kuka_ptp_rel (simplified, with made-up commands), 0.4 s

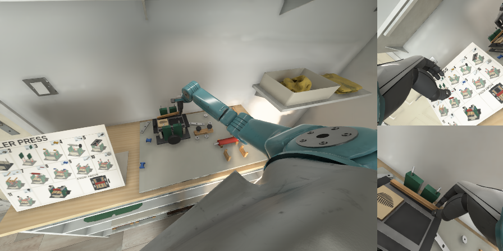R joints 42 32 -24 72 27 -67 35, 606 -353 997, 2 14 -99, 94 -35 -3, 1, tips 16 34 125, 16 56 126, 6 44 65. L joints -1 65 9 131 60 -45 14, 449 294 1184, 43 -20 -88, -80 37 -47, 40, tips 15 -19 124, 24 -75 125, 6 -74 125. Torso joints 446. Base. Head -36 47. Camera 94 -47 1503, 55 -40 -73, -59 -81 0

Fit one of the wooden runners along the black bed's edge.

R: PTP_REL {A1 -0.72, A2 0.32, A3 0.51, A4 -0.59, A5 0.95, A6 1.01, A7 -0.66}
R: GRIP(0.0)
L: GRIP(40.0)
